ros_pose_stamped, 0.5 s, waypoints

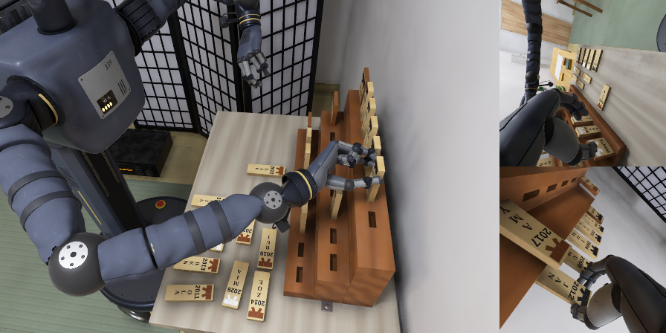R 754 -14 1067, 97 24 -1, -24 97 1, 30, tips 15 25 124, 23 70 125, 6 70 125, -10 43 56, -22 42 51. L 407 303 997, 54 -6 -84, 10 99 0, 44, tips 15 -17 124, 24 -76 125, 7 -76 125, -9 -40 66, -21 -39 59. Base. Camera 708 -489 1585, -27 60 -76, 93 36 -5
right_pose: {position: {x: 0.7541, y: -0.0143, z: 1.0670}, orientation: {x: -0.082, y: 0.705, z: 0.087, w: 0.699}}
right_gripper: {position: 0.0301}
right_thumb: {thumb_x: 0.0146, thumb_y: 0.0249, thumb_z: 0.1239}
right_index: {index_x: 0.0233, index_y: 0.0699, index_z: 0.1250}
right_middle: {middle_x: 0.0059, middle_y: 0.0702, middle_z: 0.1246}
right_ring: {ring_x: -0.0104, ring_y: 0.0430, ring_z: 0.0559}
right_little: {little_x: -0.0221, little_y: 0.0420, little_z: 0.0509}
left_pose: {position: {x: 0.4075, y: 0.3032, z: 0.9974}, orientation: {x: 0.048, y: 0.959, z: -0.015, w: 0.280}}
left_gripper: {position: 0.0439}
left_thumb: {thumb_x: 0.0152, thumb_y: -0.0171, thumb_z: 0.1243}
left_index: {index_x: 0.0242, index_y: -0.0758, index_z: 0.1251}
left_middle: {middle_x: 0.0066, middle_y: -0.0763, middle_z: 0.1252}
left_ring: {ring_x: -0.0095, ring_y: -0.0404, ring_z: 0.0656}
left_little: {little_x: -0.0210, little_y: -0.0391, little_z: 0.0592}
base: {forward: 0.0000, left: 0.0000, turn_left: 0.000}

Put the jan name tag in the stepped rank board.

right_pose: {position: {x: 0.7533, y: -0.0143, z: 1.0592}, orientation: {x: -0.082, y: 0.705, z: 0.088, w: 0.699}}
right_gripper: {position: 0.0154}
right_thumb: {thumb_x: 0.0163, thumb_y: 0.0470, thumb_z: 0.1173}
right_index: {index_x: 0.0220, index_y: 0.0581, index_z: 0.1219}
right_middle: {middle_x: 0.0057, middle_y: 0.0597, middle_z: 0.1215}
right_ring: {ring_x: -0.0102, ring_y: 0.0424, ring_z: 0.0560}
right_little: {little_x: -0.0211, little_y: 0.0403, little_z: 0.0518}
left_thumb: {thumb_x: 0.0152, thumb_y: -0.0168, thumb_z: 0.1243}
left_index: {index_x: 0.0242, index_y: -0.0762, index_z: 0.1251}
left_middle: {middle_x: 0.0066, middle_y: -0.0762, middle_z: 0.1252}
left_ring: {ring_x: -0.0095, ring_y: -0.0402, ring_z: 0.0650}
left_little: {little_x: -0.0211, little_y: -0.0395, little_z: 0.0588}
base: {forward: 0.0004, left: -0.0001, turn_left: 0.000}
